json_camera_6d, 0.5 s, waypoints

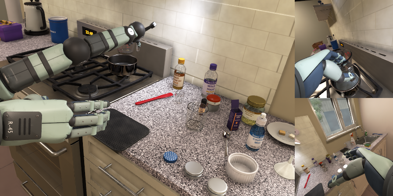R -113 9 387, 16 -14 98, 98 12 -15, 81, tips 13 -10 103, 18 89 104, 3 90 105, -11 90 102. L -59 -264 1206, 24 39 89, 68 58 -44, 33, tips 13 -13 105, 17 -60 106, 4 -58 105, -10 -59 102. Camera 581, 7 -87 -49
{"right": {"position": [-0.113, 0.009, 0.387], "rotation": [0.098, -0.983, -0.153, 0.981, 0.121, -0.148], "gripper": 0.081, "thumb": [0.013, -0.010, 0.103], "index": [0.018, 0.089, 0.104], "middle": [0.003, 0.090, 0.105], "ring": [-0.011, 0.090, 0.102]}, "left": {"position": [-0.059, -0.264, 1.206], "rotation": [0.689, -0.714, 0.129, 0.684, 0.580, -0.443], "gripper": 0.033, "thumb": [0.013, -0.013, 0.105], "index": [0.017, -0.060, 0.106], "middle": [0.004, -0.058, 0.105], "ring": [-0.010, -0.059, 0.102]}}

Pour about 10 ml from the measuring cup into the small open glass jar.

{"right": {"position": [-0.110, 0.010, 0.398], "rotation": [0.091, -0.984, -0.153, 0.982, 0.115, -0.152], "gripper": 0.081, "thumb": [0.013, -0.010, 0.103], "index": [0.018, 0.089, 0.104], "middle": [0.003, 0.090, 0.105], "ring": [-0.011, 0.090, 0.102]}, "left": {"position": [-0.056, -0.263, 1.200], "rotation": [0.693, -0.710, 0.125, 0.678, 0.582, -0.448], "gripper": 0.017, "thumb": [0.013, -0.049, 0.093], "index": [0.017, -0.039, 0.099], "middle": [0.004, -0.048, 0.101], "ring": [-0.010, -0.054, 0.101]}}
